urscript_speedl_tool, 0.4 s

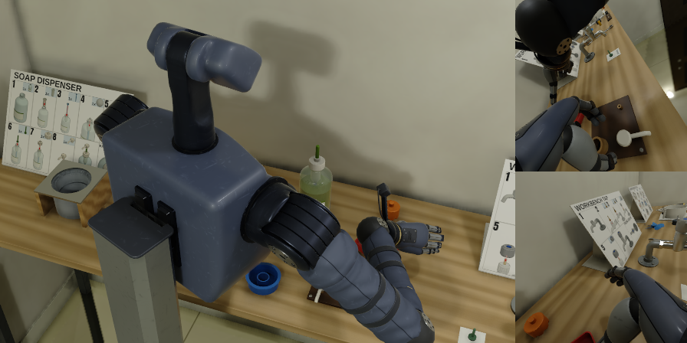R 377 1224 1231, 10 71 70, 99 0 -14, 96, tips 16 -23 117, 21 117 117, 4 117 119, -13 118 115, -28 113 96. L 153 1250 1149, 0 100 -1, -100 0 7, 52, tips 15 -13 124, 23 -80 125, 6 -80 125, -10 -41 66, -21 -39 60. Base. Camera 2201, 0 64 77, 100 1 0

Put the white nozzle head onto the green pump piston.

speedl(in_tool([0.000, 0.000, 0.000, 0.00, 0.00, 0.00]), a=5) # right
rq_move(0) # right
set_thumb([0.000, 0.000, 0.000]) # right
set_index([0.000, 0.000, 0.000]) # right
set_middle([0.000, 0.000, 0.000]) # right
set_ring([0.000, 0.000, 0.000]) # right
set_little([0.000, 0.000, 0.000]) # right
speedl(in_tool([0.034, -0.002, 0.019, 0.00, 0.01, -0.10]), a=5) # left
rq_move(117) # left
set_thumb([0.000, 0.000, 0.000]) # left
set_index([0.000, 0.000, 0.000]) # left
set_middle([0.000, 0.000, 0.000]) # left
set_ring([0.000, 0.000, 0.000]) # left
set_little([0.000, 0.000, 0.000]) # left
set_base([0.000, 0.000, 0.000])
